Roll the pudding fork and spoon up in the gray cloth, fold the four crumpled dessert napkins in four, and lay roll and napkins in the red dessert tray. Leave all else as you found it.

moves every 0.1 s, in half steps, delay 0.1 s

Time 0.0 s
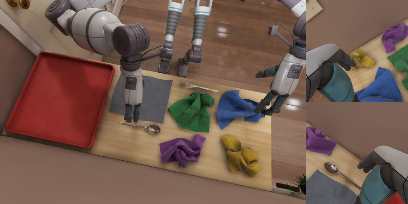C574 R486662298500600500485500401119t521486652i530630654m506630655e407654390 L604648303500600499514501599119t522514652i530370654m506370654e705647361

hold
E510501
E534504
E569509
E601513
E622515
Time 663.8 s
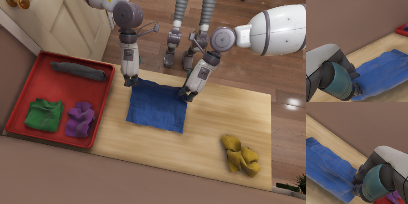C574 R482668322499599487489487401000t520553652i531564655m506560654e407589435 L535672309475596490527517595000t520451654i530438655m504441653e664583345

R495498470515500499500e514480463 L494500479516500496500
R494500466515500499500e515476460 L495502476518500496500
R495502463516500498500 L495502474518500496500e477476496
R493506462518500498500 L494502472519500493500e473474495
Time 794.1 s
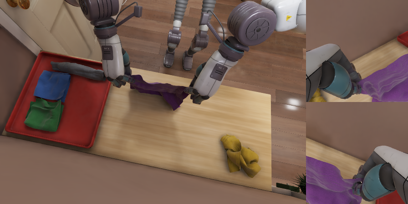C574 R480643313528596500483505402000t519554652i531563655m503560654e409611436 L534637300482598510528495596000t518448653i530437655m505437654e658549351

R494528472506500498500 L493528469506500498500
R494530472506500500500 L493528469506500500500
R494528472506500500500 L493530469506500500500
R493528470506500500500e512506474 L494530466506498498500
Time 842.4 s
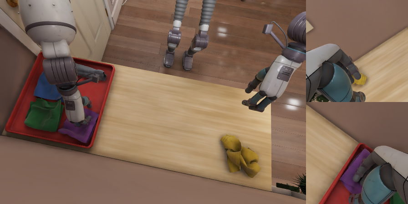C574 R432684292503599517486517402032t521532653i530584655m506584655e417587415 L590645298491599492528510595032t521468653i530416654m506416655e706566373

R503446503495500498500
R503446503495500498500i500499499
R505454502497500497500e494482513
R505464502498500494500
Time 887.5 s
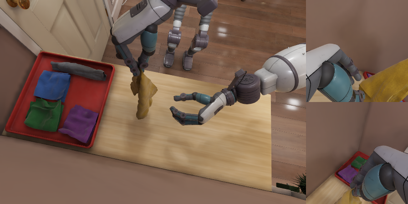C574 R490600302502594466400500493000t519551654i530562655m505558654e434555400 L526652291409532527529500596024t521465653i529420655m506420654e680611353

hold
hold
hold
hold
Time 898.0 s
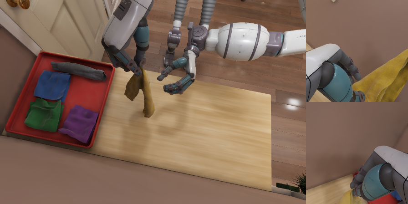C574 R490600302518594472416500445000t518552653i530561654m504561655e422561414 L515653314415516450452517586028t521467653i529418655m506418654e653624345

L473504514498478501500e444580516
L473504512498478501500e444584523
L473504512498478501500e441584526
L473504512496478499500e440578528
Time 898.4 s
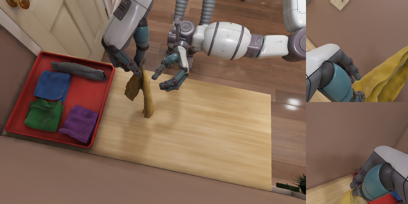C574 R490600302518594472416500445000t518552653i530561654m504561655e422561414 L510654316423515437440518578028t521467653i529418655m506418654e642638348

L474506512497480499500e439566526
L474504510498480501500e441552524
L477504508498482501500e444544523
L479502508498484501500e451538522
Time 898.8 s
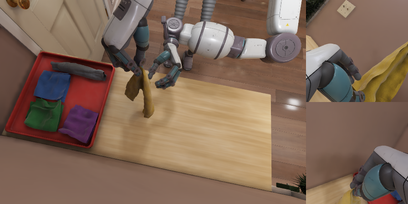C574 R490600302518594472416500445000t518552653i530561654m504561655e422561414 L505655318433515427430520568028t521467653i529418655m506418654e630652353

L484504508498488501500e461536523
L487500505498490501500e471530519
Le483520513
L498500501
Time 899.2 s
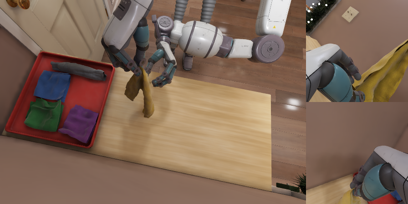C574 R490600302518594472416500445000t518552653i530561654m504561655e422561414 L502656320440514421424520561028t521467653i529418655m506418654e622659357

hold
hold
hold
L499500492499498498500t500498500i500502500e498506505
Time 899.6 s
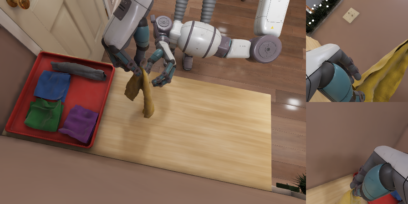C574 R490600302518594472416500445000t518552653i530561654m504561655e422561414 L502656320441514420423520560028t521467653i529418655m506418654e621660358

L499500485t501493499i500505499m500502500e498514511
L499502479500498500500t500498500i500502500m500501500e501520515
L502502476t500496500i500504500m500505500e505520513
L502504476t500499500i500501500m500501500e504518511
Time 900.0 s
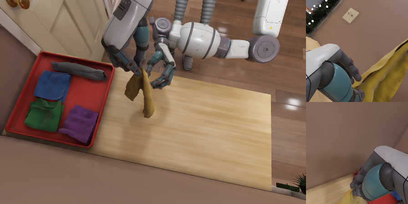C574 R490600302518594472416500445000t518552653i530561654m504561655e422561414 L502656316442514420422521559022t522463653i529421654m506419654e621662360

L500502477t501489497i500508498m500504499e504516511
L497502480t499500500i500501500m500501500e500518513
L498502484t500498500i500502500m500501500e501518515
L498502490t501491498i500506498m500504499e500512511
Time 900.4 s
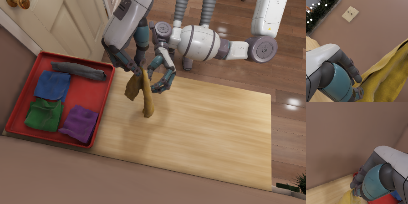C574 R490600302518594472416500445000t518552653i530561654m504561655e422561414 L502657312442514420422521559013t522458652i529426654m506422654e622665362

L501498496t500502501i500499500m500501500
Lt500498500i500502500m500502500
Lt499507502i500495502m500499501
hold
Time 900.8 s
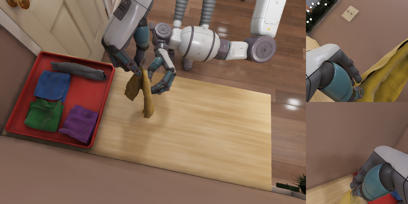C574 R490600302518594472416500445000t518552653i530561654m504561655e422561414 L502657311442514420422521559011t522457652i529427654m506424654e622667363

hold
L499500498e498508505
L498500494t500498500i500502500m500502500e497514510
Lt500495500i500505500m500505500e499512509
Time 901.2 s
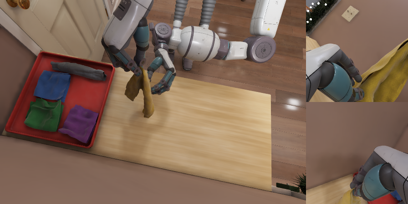C574 R490600302518594472416500445000t518552653i530561654m504561655e422561414 L501657311442514419422521559016t521460653i529424655m506424655e622667364

Li500506500m500505500
Lt500495500i500506500m500505500
Lt500496500i500506500m500505500
Lt500496500i500506500m500505500
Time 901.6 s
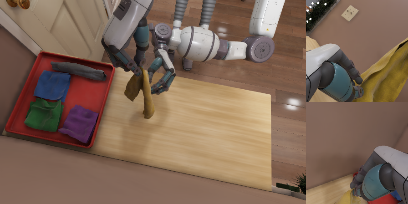C574 R490600302518594472416500445000t518552653i530561654m504561655e422561414 L501657310442514420422521559004t522455653i529431655m506429655e622669365

Lt500496500i500506500m500505500
Lt500495500i500506499m500505500
Lt500494500m500505500
Lt500493499m500505499
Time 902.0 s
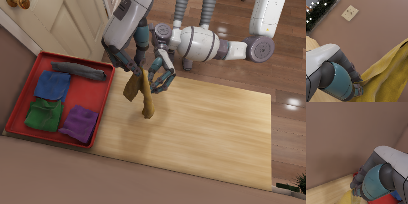C574 R490600302518594472416500445000t518552653i530561654m504561655e422561414 L501657310442514420422521559000t521452654i530435656m506435655e622669365

Lt501490497i500509497m500503499
Lt503477491i499518493m501506496
Lt504465484i498526488m501510494
Lt505462482i498528487m501511494
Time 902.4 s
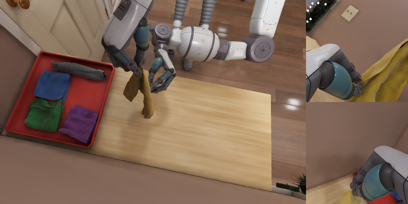C574 R490600302518594472416500445000t518552653i530561654m504561655e422561414 L501657310442514420422521559000t521451654i530435655m506438654e622669365

hold
hold
hold
hold
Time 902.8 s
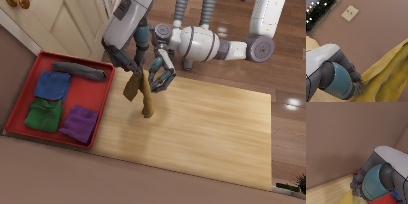C574 R490600302518594472416500445000t518552653i530561654m504561655e422561414 L501657310442514420422521559000t521450654i530436655m506440653e622669365

hold
hold
hold
hold
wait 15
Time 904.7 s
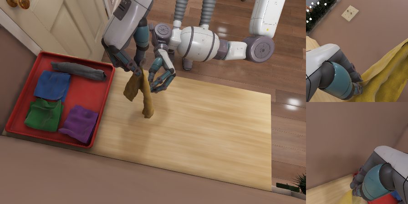C574 R490600302518594472416500445000t518552653i530561654m504561655e422561414 L501657310442514420422521559000t521450654i530436655m506439654e622669365

hold
hold
hold
hold
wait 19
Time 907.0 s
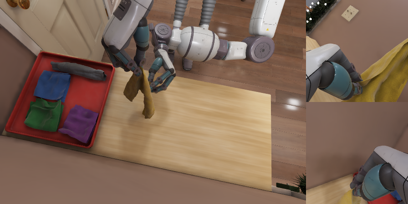C574 R490600302518594472416500445000t518552653i530561654m504561655e422561414 L501657310442514420422521559000t521450654i530436655m506439654e622669365

hold
hold
hold
hold
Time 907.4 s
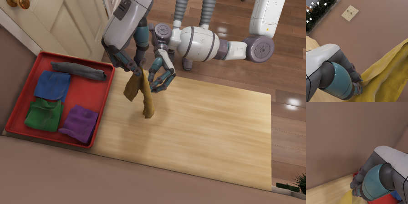C574 R490600302518594472416500445000t518552653i530561654m504561655e422561414 L501657310442514420422521559000t521450654i530436655m506439654e622669365

hold
hold
hold
hold
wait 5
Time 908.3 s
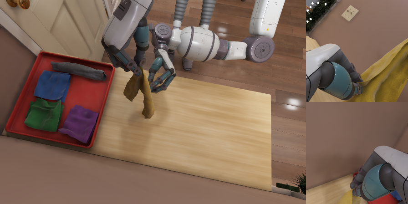C574 R490600302518594472416500445000t518552653i530561654m504561655e422561414 L501657310442514420422521559000t520450654i530436655m506439654e622669365

hold
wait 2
R498500501500496500500 L505498496500506500500
R498500501500492500500 L512494493500514500500
R498500501500490500500 L518492491499522503500
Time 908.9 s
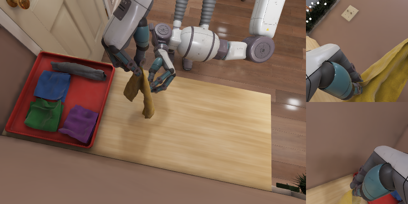C574 R490600302519594472417500444000t518552653i530561654m504561655e422561414 L501657310441514420423521560000t520450654i530436655m506439654e623669365

R498500501499490498500 L520492491499524503500
R497500499499490498500 L521492488501528502500e576474487
R496500499500490500500 L521490488501530502500e582468485
R496500499500488500500 L522490485501532504500e587464487
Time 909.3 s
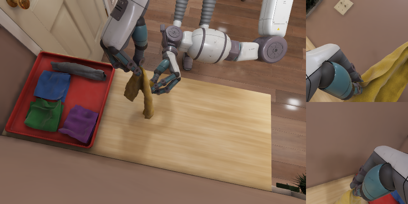C574 R490600302521594473421500439000t518552653i530561654m504561655e420563417 L504655309429513430433520572000t520449654i530436655m506439654e635666363

R498502501500486500500 L524492485501534504500e586464490
R496500501499486498500 L526490484501534504500e586458492
R496500501500486500500 L524490485501534502500
R496498499500486500500 L522488485501536502500
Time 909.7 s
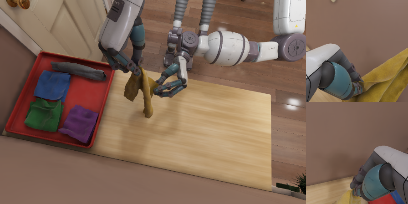C574 R489601302523594475427500432000t518552653i530561654m504561655e418564419 L508653306415511448450518585000t520449653i530436655m506439654e652658360

R497502499500486500500 L522490485501536502500
R496502499499488498500 L522490485501534502500
R496500499499488498500 L520490486500532500500
R496500499500488500500 L516490486500532500500
